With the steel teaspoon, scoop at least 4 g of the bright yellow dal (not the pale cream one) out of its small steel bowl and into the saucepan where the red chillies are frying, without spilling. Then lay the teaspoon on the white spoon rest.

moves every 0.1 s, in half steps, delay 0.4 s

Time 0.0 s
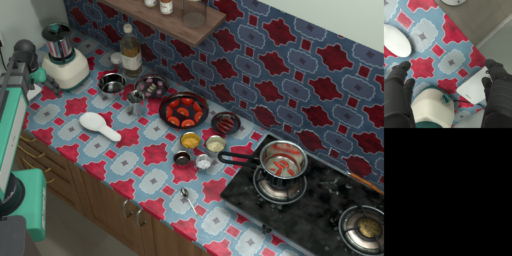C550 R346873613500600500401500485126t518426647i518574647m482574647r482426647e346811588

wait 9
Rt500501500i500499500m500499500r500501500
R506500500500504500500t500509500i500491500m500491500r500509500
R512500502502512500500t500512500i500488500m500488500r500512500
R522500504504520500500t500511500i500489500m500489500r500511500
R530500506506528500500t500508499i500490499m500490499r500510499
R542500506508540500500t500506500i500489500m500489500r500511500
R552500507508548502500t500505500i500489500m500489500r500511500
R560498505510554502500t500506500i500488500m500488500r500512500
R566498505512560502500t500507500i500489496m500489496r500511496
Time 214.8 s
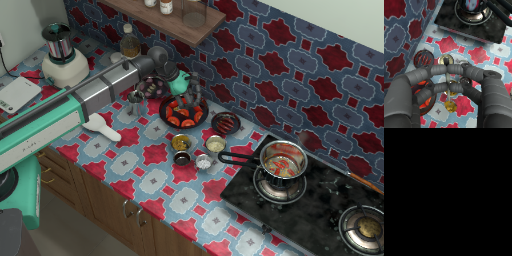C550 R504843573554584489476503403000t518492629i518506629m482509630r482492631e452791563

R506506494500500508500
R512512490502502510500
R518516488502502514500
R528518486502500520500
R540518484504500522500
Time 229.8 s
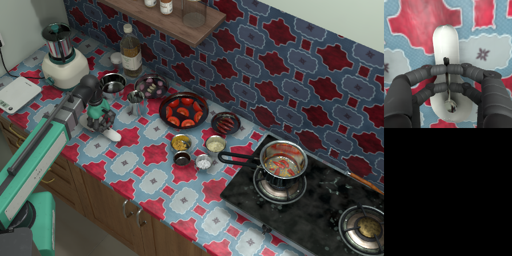C550 R408908598510599492434501425000t518491629i518506629m482509630r482491631e392847580

hold
Rr500497500
Rm500501500
hold
hold
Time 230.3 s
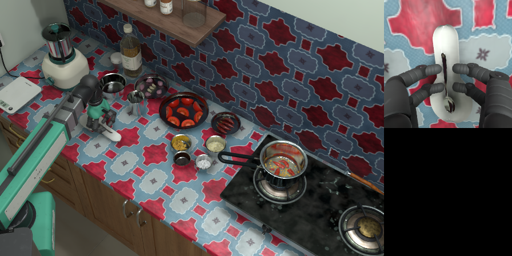C550 R408908598510599492434501425019t518482631i518516630m482517630r482483630e392847580

hold
hold
R500498500
R500488500e500488500
R500474500e500474500
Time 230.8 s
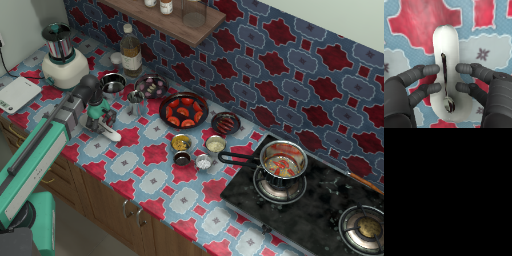C550 R408908598510599492434501425023t518480630i518520631m482520630r482480630e392847580

R500460500e500464500
R500450500e498458502
R500444500e498456502
R500444500e498458502
R500444500e500458500
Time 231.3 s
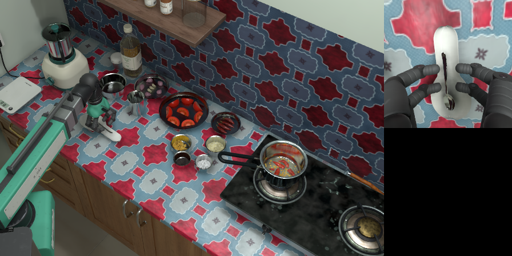C550 R408905598510599492434501425023t518480630i518520631m482520630r482480630e392844580

R500444500e500458500
R500444500e500458500
R500444500e500458500
R500446500e500458500
R500448500e500458500
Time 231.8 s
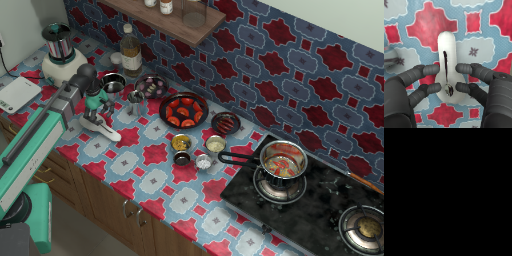C550 R408893598511599492434501425023t518480630i518520631m482520630r482480630e392832580

R500458500e502458498
R500474500e502474498
hold
hold
R500502498504502500500t500497500i500503500m500503500r500497500
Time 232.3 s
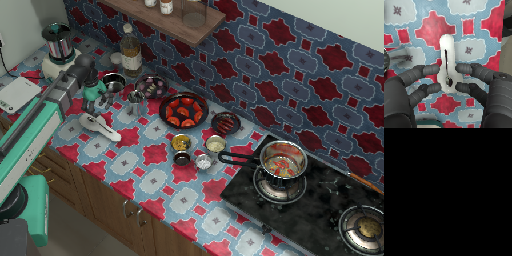C550 R408880598510599492434501425023t518480630i518520631m482520630r482480630e392819580

R498500494510506500500t500488500i500512500m500511500r500488500
R494500486518512502500t500485506i500520510m500519511r500480511
R494500482524518502500t500483513i500520514m500520515r500480515
R494498482526520502500t500487513
R492496484526518502500
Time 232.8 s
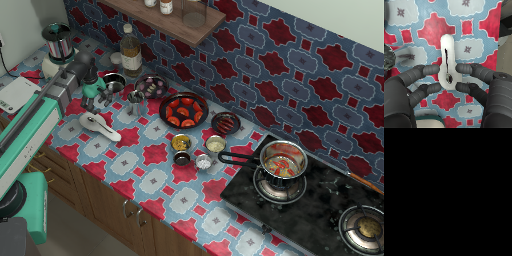C550 R408877598510599493434502425024t518480630i518520631m482521630r482480630e392816579

R494496486520514502500
R496496492512510500500i500500501
R500500498506504500500
hold
R500500500
